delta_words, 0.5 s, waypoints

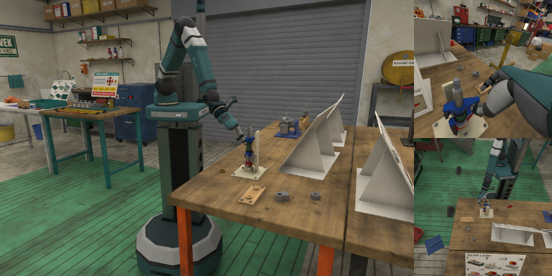R 144 310 1103, 53 85 3, 5 1 -100, 25, tips 16 19 124, 16 74 125, 6 43 73. Base. Camera 471, -1 26 97, 100 2 0

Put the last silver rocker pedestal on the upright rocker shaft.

R left 1 up 5 near 9 tipaway 0 close 1t500500500i500500500m500500500 B500500500
